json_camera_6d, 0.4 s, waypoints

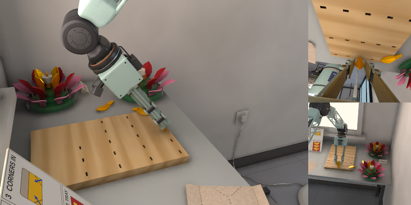R 14 44 853, 55 62 56, -36 -43 83, 39. Base. Camera 506, 0 -89 -46
{"arm": {"position": [0.014, 0.044, 0.853], "rotation": [-0.757, 0.653, 0.015, -0.358, -0.434, 0.827], "gripper": 0.039}, "base": [0.000, 0.000, 0.000]}

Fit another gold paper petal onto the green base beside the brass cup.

{"arm": {"position": [0.018, 0.039, 0.852], "rotation": [-0.892, 0.423, -0.158, -0.353, -0.435, 0.829], "gripper": 0.039}, "base": [0.000, 0.000, 0.000]}
